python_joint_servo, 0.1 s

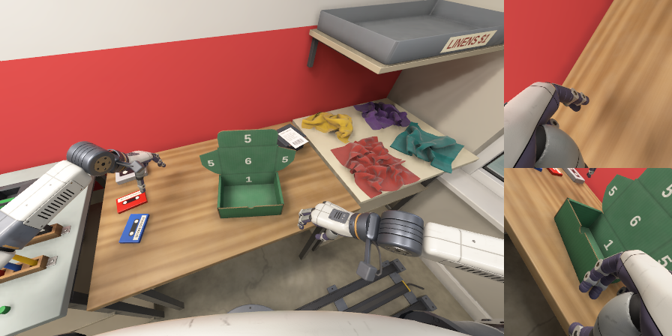R joints 5 80 -43 140 37 -27 22, 342 -186 835, 13 15 -98, 64 74 20, 37, tips 15 21 124, 23 73 125, 6 73 126, -10 40 66, -21 40 59. L joints 29 57 -33 101 55 -59 13, 566 328 835, -1 -1 -100, -96 28 1, 96, tips 15 12 123, 24 -106 124, 7 -106 125, -10 -40 67, -21 -39 59. Torso joints 672. Base. Camera 127 -4 1380, 64 -3 -76, -5 -100 0
right.servo_j([0.086, 1.394, -0.758, 2.437, 0.640, -0.479, 0.376])
right.gripper.move(0.037)
right.move_thumb(0.015, 0.021, 0.124)
right.move_index(0.023, 0.073, 0.125)
right.move_middle(0.006, 0.073, 0.126)
right.move_ring(-0.010, 0.040, 0.066)
right.move_little(-0.021, 0.040, 0.059)
left.servo_j([0.506, 0.991, -0.581, 1.763, 0.955, -1.038, 0.226])
left.gripper.move(0.096)
left.move_thumb(0.015, 0.012, 0.123)
left.move_index(0.024, -0.106, 0.124)
left.move_middle(0.007, -0.106, 0.125)
left.move_ring(-0.010, -0.040, 0.067)
left.move_little(-0.021, -0.039, 0.059)
torso.move(0.672)
base.move(0.000, 0.000, 0.000)

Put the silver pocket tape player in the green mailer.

right.servo_j([0.087, 1.394, -0.759, 2.436, 0.641, -0.480, 0.374])
right.move_index(0.024, 0.073, 0.125)
right.move_ring(-0.010, 0.041, 0.067)
right.move_little(-0.022, 0.040, 0.059)
left.servo_j([0.530, 0.957, -0.565, 1.658, 0.868, -1.050, 0.328])
left.move_thumb(0.015, 0.013, 0.123)
left.move_middle(0.007, -0.107, 0.125)
left.move_ring(-0.010, -0.040, 0.066)
left.move_little(-0.022, -0.039, 0.059)
